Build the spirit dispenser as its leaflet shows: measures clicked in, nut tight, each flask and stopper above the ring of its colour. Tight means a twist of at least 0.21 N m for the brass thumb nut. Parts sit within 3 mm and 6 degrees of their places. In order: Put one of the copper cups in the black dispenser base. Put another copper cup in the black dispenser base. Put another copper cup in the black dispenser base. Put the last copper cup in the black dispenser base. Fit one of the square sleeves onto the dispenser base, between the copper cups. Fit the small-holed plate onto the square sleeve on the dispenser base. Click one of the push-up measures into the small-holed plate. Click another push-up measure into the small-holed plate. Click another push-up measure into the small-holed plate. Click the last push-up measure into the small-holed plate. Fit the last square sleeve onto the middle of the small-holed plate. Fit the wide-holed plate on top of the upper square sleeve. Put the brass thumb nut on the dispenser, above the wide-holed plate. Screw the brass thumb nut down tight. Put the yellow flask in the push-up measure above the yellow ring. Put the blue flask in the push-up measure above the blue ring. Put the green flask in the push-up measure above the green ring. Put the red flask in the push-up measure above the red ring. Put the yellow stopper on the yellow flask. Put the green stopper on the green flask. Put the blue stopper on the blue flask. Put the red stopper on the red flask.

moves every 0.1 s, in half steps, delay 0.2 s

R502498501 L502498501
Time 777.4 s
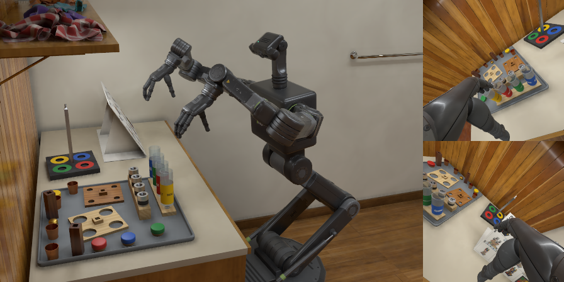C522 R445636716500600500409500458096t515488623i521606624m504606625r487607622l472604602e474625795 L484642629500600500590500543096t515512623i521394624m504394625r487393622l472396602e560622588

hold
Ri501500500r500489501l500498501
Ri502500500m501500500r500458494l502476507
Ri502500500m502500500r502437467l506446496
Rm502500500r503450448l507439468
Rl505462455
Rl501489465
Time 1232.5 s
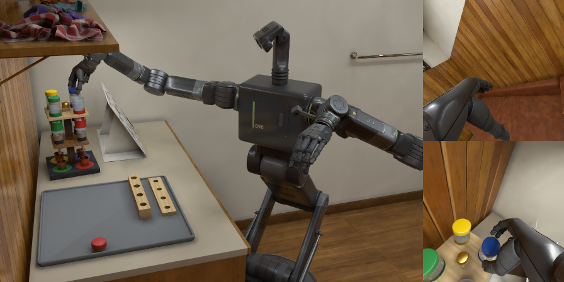C522 R358627704473594481445501584060t515509624i524584625m506584625r490541561l478540555e440624728 L562630531473587458546550573096t515512623i521394624m504394625r487393622l472396602e658635572

R502468498e496486487 Le500498500
R505456493500496500500r500500502
R508454483502490502500r500500502l501500502
R514466466502482502500
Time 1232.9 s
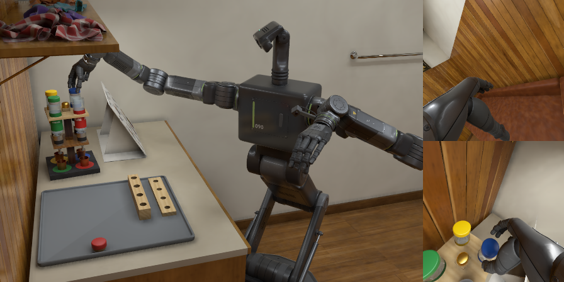C522 R358623704473594481445501584061t515509625i524584625m506585625r490541563l478540558e440623727 L562630531474587458546550573096t515512623i521394624m504394625r487393622l472396602e658635572

R518478450500474502500
R525488429498468502500r500499501
R529492411498464502500l500499500
R535498398498462502500
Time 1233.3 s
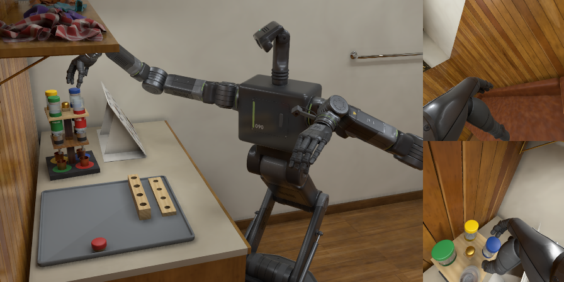C522 R360618697475594478434500575061t515509625i524584625m506585625r490541565l479540559e439622725 L562630531473587458546550573096t515512623i521394624m504394625r487393622l472396602e658635572

R536502390498462502500
R536510388498464502500
R536514390498466500500
R536522390498468500500e491502477
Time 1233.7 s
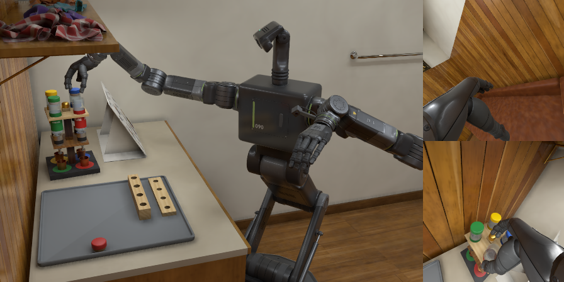C522 R367618676480593471417500556061t515509625i524584625m506585625r490540566l479539559e439622723 L562630531473587458546550573096t515512623i521394624m504394625r487393622l472396602e658635572

R536526390498472500500e493500475
R536530392498474502500
R534534393498476500500
R533540395498480500500
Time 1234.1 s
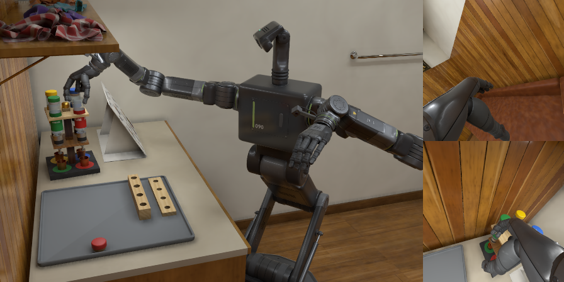C522 R375624651487593466406500535061t515509625i524584625m506585625r490540566l479539559e437623716 L562630531473587458546550573096t515512623i521394624m504394625r487393622l472396602e658635572

R533544395498482500500
R533548397498482502500
R533550399498484500500
R532554403498486500500
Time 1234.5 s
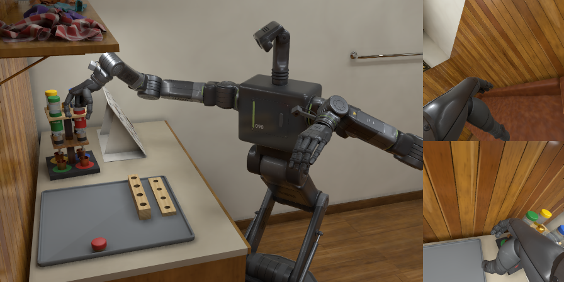C522 R381632632491593464403500524061t515509625i524584625m506585625r490540566l479539559e435625710 L562631531473587458546550573096t515512623i521394624m504394625r487393622l472396602e658635572

R532556403498486500500e498514451
R532560405498486502500
R532558405498486502500
R534562408500488500500
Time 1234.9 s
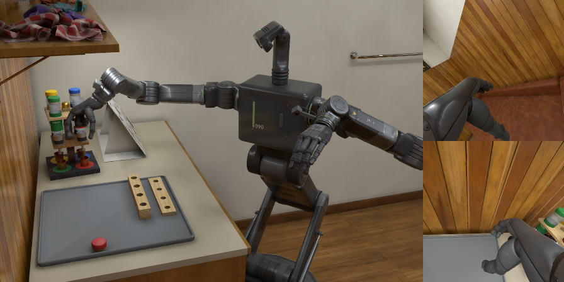C522 R387643612495592462401500513061t515509625i524584625m506585625r490540566l479539559e434628699 L562631531474587458546550573096t515512623i521394624m504394625r487393622l472396602e658635572

R534562408500488500500
R534564410498488500500
R534564410498488502500
R533564411498488502500
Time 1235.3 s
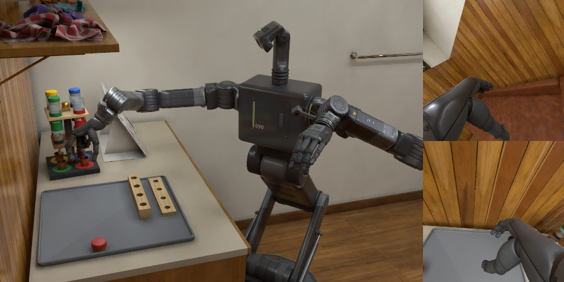C522 R394656593498592462400500505061t515509625i524584625m506585625r490540566l479539559e435632687 L562631531474587458546549573096t515512623i521394624m504394625r487393622l472396602e658635572

R536564410498486500500e520522434
R536562410498484500500e524520435
R538560410498484502500e529520429
R538558410498484502500
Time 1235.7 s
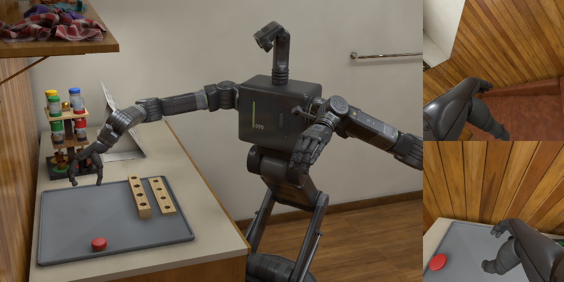C522 R400670575502592461400500495061t515509625i524584625m506585625r490540566l479539559e439638674 L562631531473587458546549573096t515512623i521394624m504394625r487393622l472396602e658635572

R540558408498482500500
R540554408498480500500
R537552412498478500500
R531544429498480502500
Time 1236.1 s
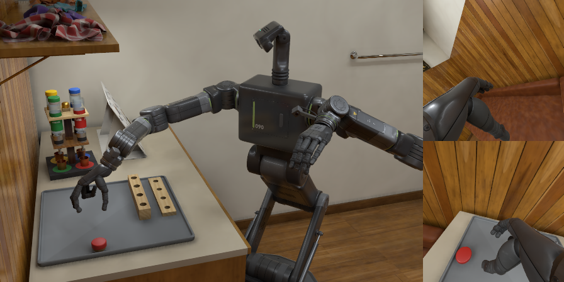C522 R408682556507592461401500483061t515509625i524584625m506585625r490540566l479539559e446642659 L562631531473587458546550573096t515512623i521394624m504394625r487393622l472396602e658635572

R522534450498486502500
R511520473498492502500
R505510491498496500500
R500502502
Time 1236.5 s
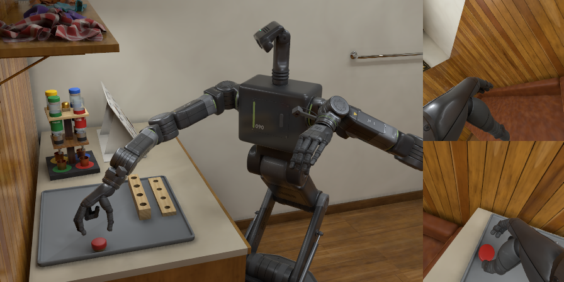C522 R415691542512592462404500470061t515509625i524584625m506585625r490540566l479539559e457645643 L562631530473587458546549574096t515512623i521394624m504394625r487393622l472396602e658635572

R499500504
hold
R500498502
hold
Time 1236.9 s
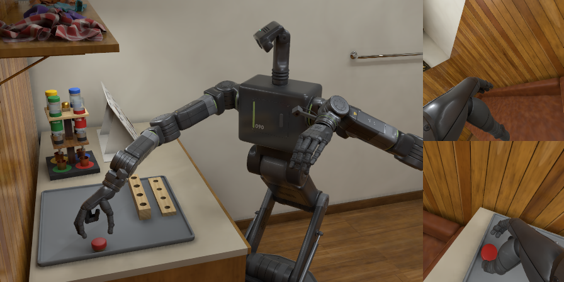C522 R415692541512591461405500470061t515509625i524584625m506585625r490540566l479539559e458645643 L562631531473587458546550573096t515512623i521394624m504394625r487393622l472396602e658635572

hold
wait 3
R499498504
R497498508
hold
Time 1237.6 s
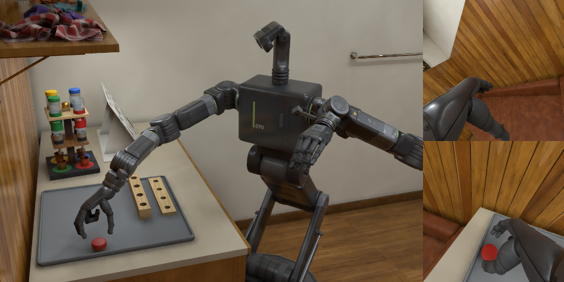C522 R415692541512591461405500470061t515509625i524584625m506585625r490540566l479539559e458645643 L562631530473587458546549574096t515512623i521394624m504394625r487393622l472396602e658635572

hold
hold
R502512502i500499500m500499500
R503528504t500503500i500498500
R503538504t501510500i500495500m500495500r500500498l500501499
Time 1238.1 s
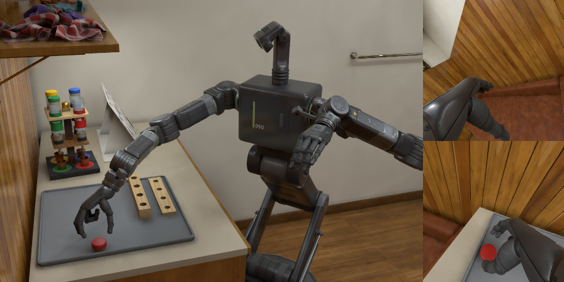C522 R414692542512591461405500470061t515509625i524584625m506585625r490540566l479539559e457646644 L562631531473587458546550573096t515512623i521394624m504394625r487393622l472396602e658635572

R501534504t500503500i500498500m500498500r500501500l500501500
R502526502t500498500i500501500m500500501r500500501l500500501
R499520504m500502500r500500501
R500510502
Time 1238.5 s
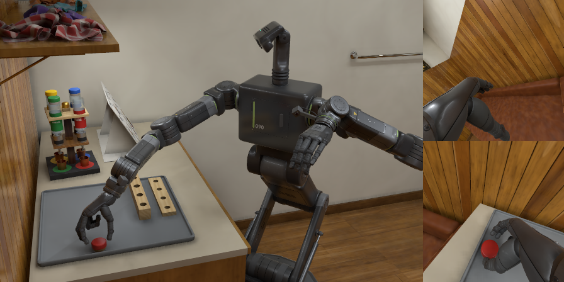C522 R415699542512591461405500470052t515514625i524581625m506582625r490540565l478539559e459649643 L562631530473587458546549574096t515512623i521394624m504394625r487393622l472396602e658635572

hold
hold
hold
Rt500505500i500495500m500495500
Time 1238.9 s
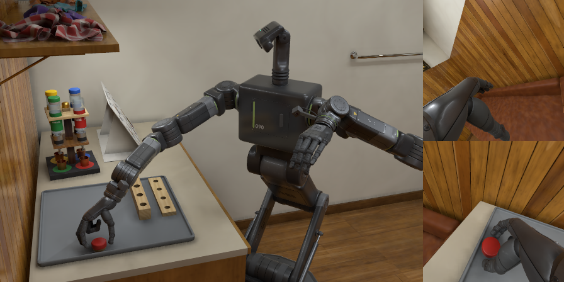C522 R415701542512591461405500470058t515510625i524583625m506583625r490540566l478539560e459650643 L562631530473587458546550573096t515512623i521394624m504394625r487393622l472396602e658635572

hold
Ri500495500m500495500
Rt500504500i500495500m500495500
Rt500504500i500495500m500495500
Rt500504500i500495500m500495500
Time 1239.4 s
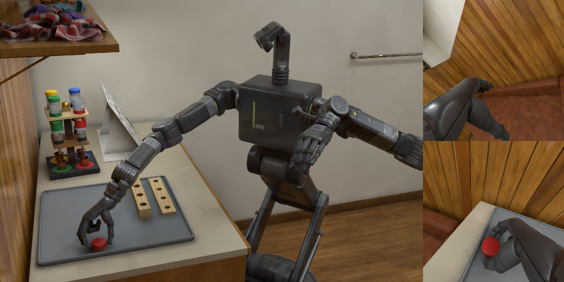C522 R415701542512591461405500470048t515515625i524578625m506578625r490540566l478539560e459650643 L562631530473587458546550573096t515512623i521394624m504394625r487393622l472396602e658635572

Rt500504500i500495500m500495500
Rt500500499i500499500m501500500
Rt501509498i500497499m500497499r500500499l501500499
Rt501518497i499494499m500494498r500500497l501500497
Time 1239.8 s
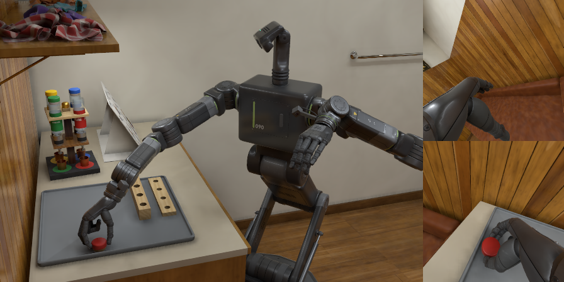C522 R415701542512591461405500470041t515517625i524573626m506573625r490540566l478539560e459650643 L562631530473587458546550573096t515512623i521394624m504394625r487393622l472396602e658635572

Rt502523495i499490498m499490497
Rt501521496r500500497l501500497
Rt501521495i499487497m500488496r500500497l501500497
Rr500500497
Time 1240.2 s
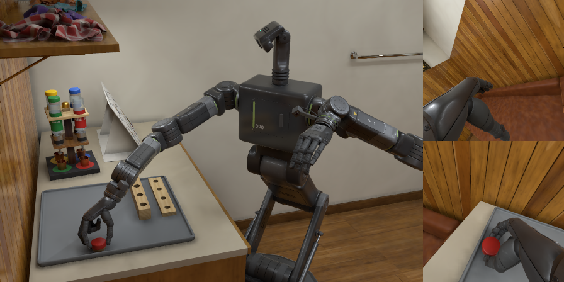C522 R415701542512591461405500470038t515520624i524573625m506573625r490540563l479539557e459650643 L562631530473587458546550574096t515512623i521394624m504394625r487393622l472396602e658635572

Rr500500497l500500498
Rm499489497r500500497l500500498
hold
R499492504i498489498r500501498l500501498
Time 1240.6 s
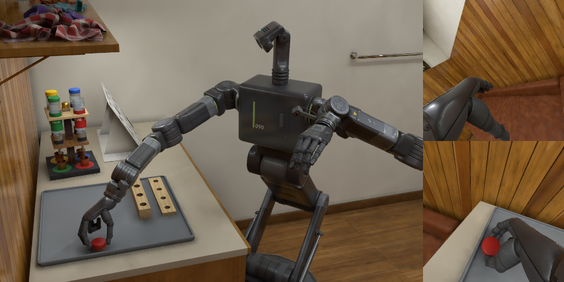C522 R415701542512591461405500470038t515520624i524572625m507573625r491540560l479539554e459650643 L562631530473587458546550574096t515512623i521394624m504394625r487393622l472396602e658635572

R499470506
R494446515500498500500e471478523
R480436544500494500500r499501499l500501499e447478556
R466442576500492500500e430484588
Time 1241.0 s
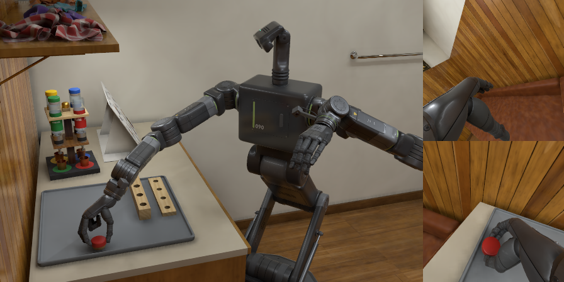C522 R415698542512591461405500470038t515520624i524572625m506573625r491541558l479540552e459649644 L562631530473587458546549574096t515512623i521394624m504394625r487393622l472396602e658635572

R457444597500490500500
R459444604500490500500i499488497r500501499l500501499
R461446602500492498500
R463444600500494498500
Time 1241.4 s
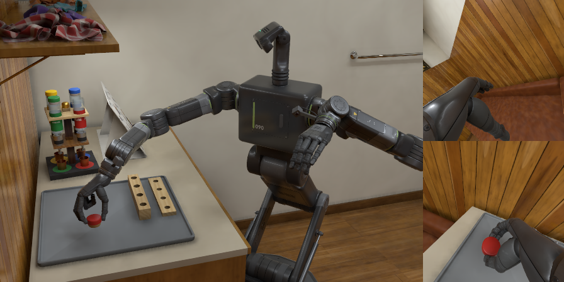C522 R408686557513592462406499465038t515520624i524572625m506573625r490541557l478541551e446646659 L562631531473587458546549573096t515512623i521394624m504394625r487393622l472396602e658635572

R465440600
R467438599500496500500
R469436599500496500500e481470588
R470432597
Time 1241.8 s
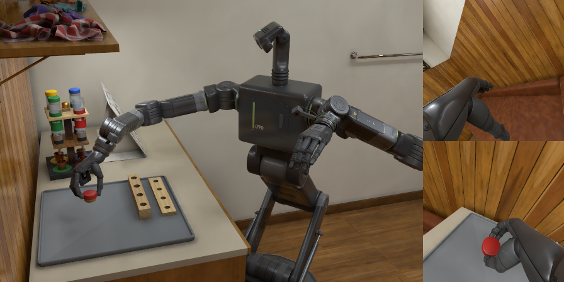C522 R401676577515591462408499462038t515519624i524572625m506573625r490542556l478542551e438642679 L562631531473587458546550573096t515512623i521394624m504394625r487393622l472396602e658635572

R472430595500498498500
R474428593500498498500
R478426592
R480426590500498500500
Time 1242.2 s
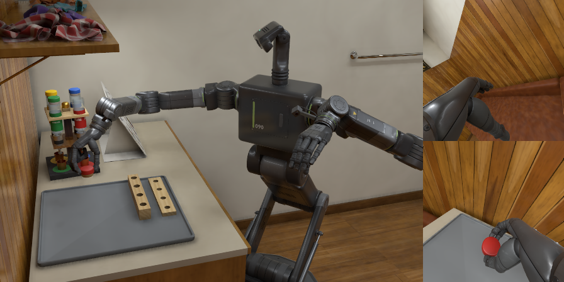C522 R395663596515591463408499460038t515519624i524572625m506573625r490542556l478542551e435637696 L562631531473587458546550573096t515512623i521394624m504394625r487393622l472396602e658635572

R478424590
R478424590500498500500
R480426592
R480428594500498500500
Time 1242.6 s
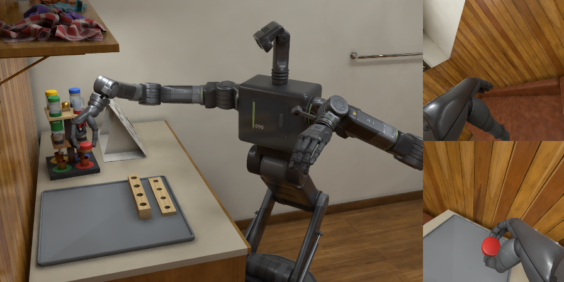C522 R390648614516591462408499460038t515519624i524572625m506573625r490542556l478542551e435632709 L562631531473587458546550573096t515512623i521394624m504394625r487393622l472396602e658635572

R478432594
R474434597500496500500
R471440599
R469444601500496500500
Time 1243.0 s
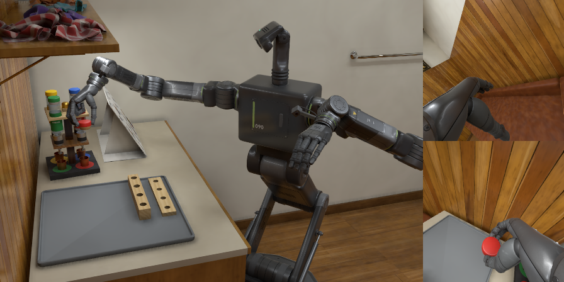C522 R386634633516591462409499459038t515519624i524572625m506573625r490542556l478542551e437628719 L562630531473587458546550573096t515512623i521394624m504394625r487393622l472396602e658635572

R467452601500494500500
R465458602502492500500
R460466606502492500500
R461470604500492500500
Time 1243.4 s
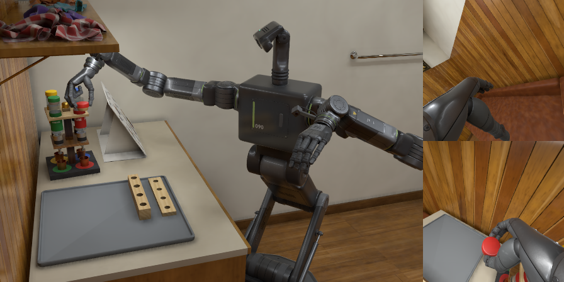C522 R379624653517591463411499455038t515519624i524572625m506573625r490542556l478542551e439626725 L562630531473587458546550573096t515512623i521394624m504394625r487393622l472396602e658635572

R459480602500490500500
R460488594502490500500
R469496573502490500500e498474482
R480500548
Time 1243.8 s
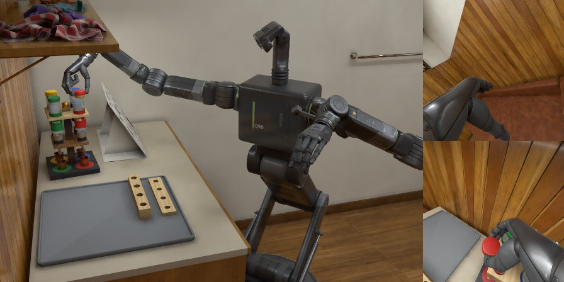C522 R371619675520591464414499450038t515519624i524572625m506573625r490542556l478542551e439623726 L562630531473587458546550573096t515512623i521394624m504394625r487393622l472396602e658635572

R491502523502496502500
R497502506
R500500498
hold
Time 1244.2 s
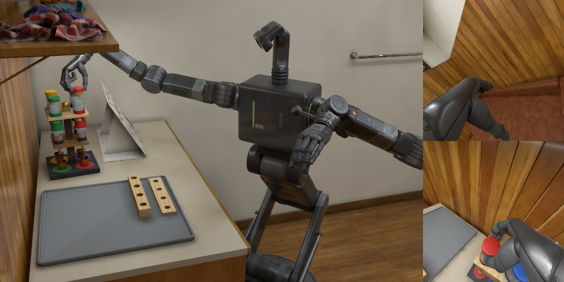C522 R367620684521591465416499446038t515519624i524572625m506573625r490542556l478542551e439620723 L562630531473587458546550573096t515512623i521394624m504394625r487393622l472396602e658634572

hold
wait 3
R504498497
R505498495
R504496497
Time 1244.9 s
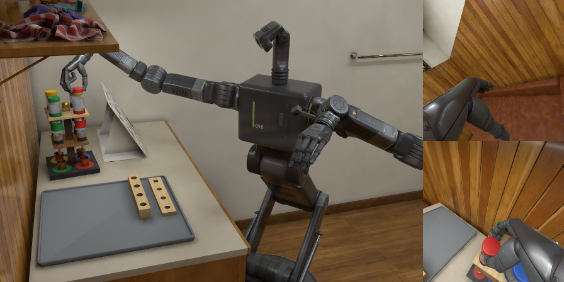C522 R366620684521592466416499446038t515519624i524572625m506573625r490542556l478542551e439620723 L562630531473587458546550573096t515512623i521394624m504394625r487393622l472396602e658635572

hold
hold
hold
R500504498
R498508500502500500500
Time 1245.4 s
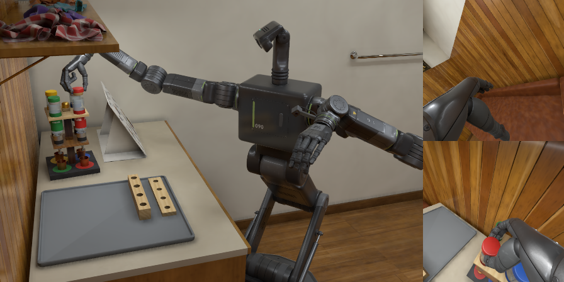C522 R367620683521592466416499446038t515519624i524572625m506573625r490542556l478542551e439620723 L562630531473587458546550573096t515512623i521394624m504394625r487393622l472396602e658635572

R498512500504500501500
R500512498
R502514498
R502514500
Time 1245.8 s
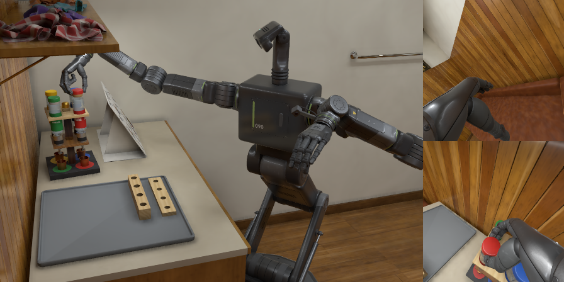C522 R366622683521592467416500446038t515519624i524572625m506573625r490542556l478542551e439620723 L562630531474587458546550573096t515512623i521394624m504394625r487393622l472396602e658635572

R502514500
R502512500
R504510499
R502508498
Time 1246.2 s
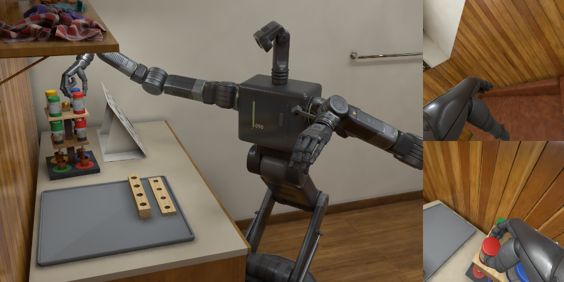C522 R366626683521592467416500446038t515519624i524572625m506573625r490542556l478542551e439622725 L562630531473587458546550573096t515512623i521394624m504394625r487393622l472396602e658635572

R502506498
hold
hold
hold
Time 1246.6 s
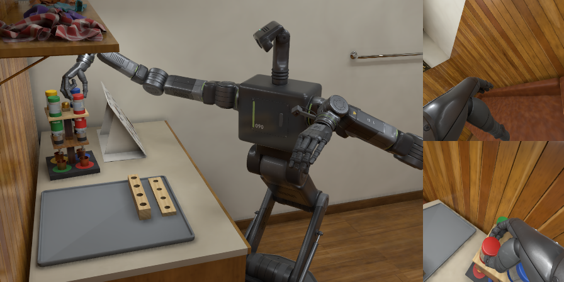C522 R366627683521592467416499446038t515519624i524572625m506572625r490542556l478542551e440623727 L562630531473587458546550573096t515512623i521394624m504394625r487393622l472396602e658634572

Rt501517497i498491498m500492498r500501500
R502500498502498500500t500506499i499497499m500497499
Rt500499500i500501500m500501500r500499500
Rt500499500r500499500
R500498500t500499500i500502500m500502500
Rt500498500i500502500m500502500
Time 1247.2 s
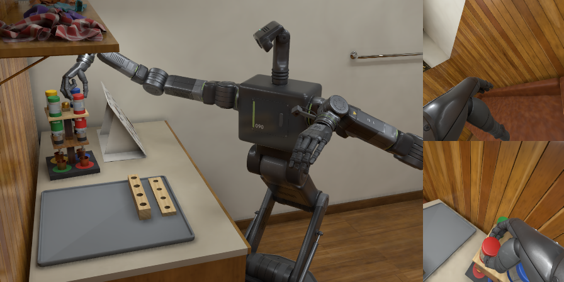C522 R366627683521592468416499445041t515517624i524573625m506574625r490542556l478542551e440623727 L562630531473587458546550573096t515512623i521394624m504394625r487393622l472396602e658635572

R502494498t500495500i500507500m500506500r500500501l500499501
Rt500491500i500510500m500510500r500499504l500499503
Rt500493500l501498506
Rr500499507
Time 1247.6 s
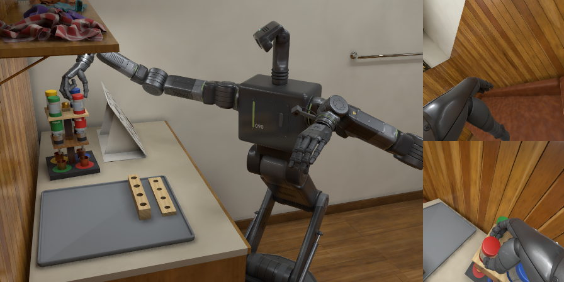C522 R366627683521592468416500445049t515514624i524578625m506578625r490542557l478541551e440623726 L562630531473587458546550573096t515512623i521394624m504394625r487393622l472396602e658635572

Rt500499500l500499502
R502484496t500496500i500504500m500504500r500500504l500500502
R505462491t500491500i500510500m500509500
R516450468t500489500i500512500m500511500r500500502l501499502
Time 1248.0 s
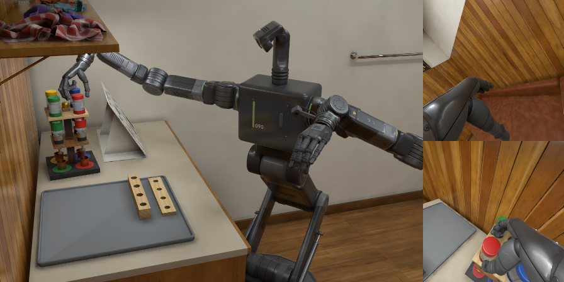C522 R366627683521592468416500445061t515508624i524585625m506585625r490540564l478539556e440623726 L562630531473587458546550573096t515512623i521394624m504394625r487393622l472396602e658635572

R533460432i500508500l500500502
R546480405l500500502
R552494394
R552500396
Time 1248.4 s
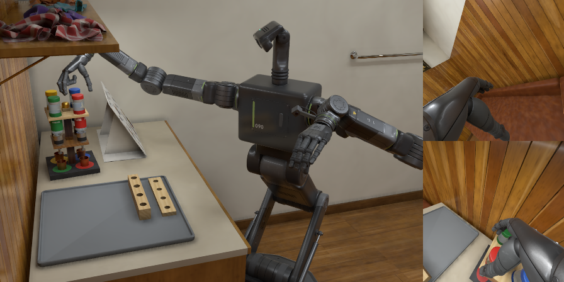C522 R370619674521592468416500445084t515497624i524597625m506596625r490540566l479539559e439621723 L562630531473587458546550573096t515512623i521394624m504394625r487393622l472396602e658634572

R556502394
R559506401e497508494
R569512404e499506496
R575520417e501508504
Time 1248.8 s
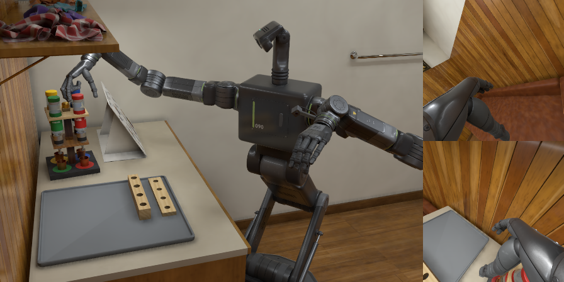C522 R380620653521593468416500445085t515497624i524597625m506596625r490540566l478539560e438624721 L562630531474587458546550573096t515512623i521394624m504394625r487393622l472396602e658635572

R579528431
R571528449
R553522460
R532510474
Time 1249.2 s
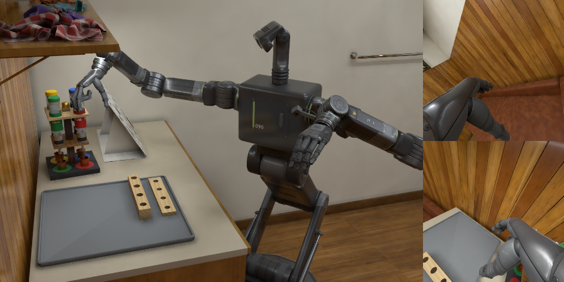C522 R395625638520593468416500445085t515497624i524597625m506596625r490540566l478539560e438625721 L562630531473587458546550573096t515512623i521394624m504394625r487393622l472396602e658635572

hold
R504500497
hold
hold
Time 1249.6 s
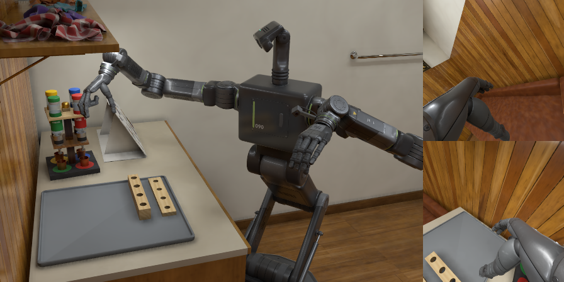C522 R401627633521592468416500445085t515497624i524597625m506596625r490540566l478539560e438626722 L562631531473587458546550573096t515512623i521394624m504394625r487393622l472396602e658635572

hold
hold
hold
R500498502
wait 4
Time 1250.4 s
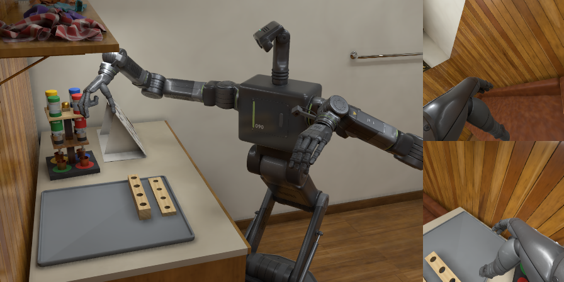C522 R400627633521592468417500445085t515497624i524597625m506596625r490540566l478539560e438627722 L562630531473587458546550573096t515512623i521394624m504394625r487393622l472396602e658635572

hold
hold
hold
hold
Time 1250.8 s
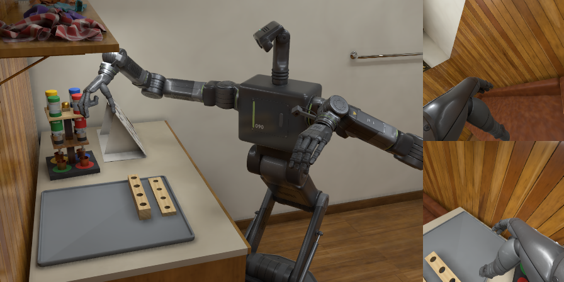C522 R400627633521592468417500445085t515497624i524597625m506596625r490540566l478539560e438627722 L562630531473587458546550573096t515512623i521394624m504394625r487393622l472396602e658635572

hold
hold
hold
hold
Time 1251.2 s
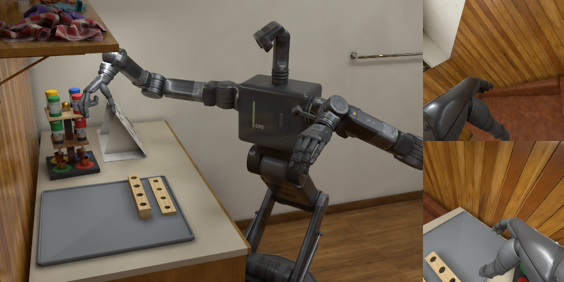C522 R400627633521592468417500445085t515497624i524597625m506596625r490540566l478539560e438627722 L562630531473587458546550573096t515512623i521394624m504394625r487393622l472396602e658635572

done
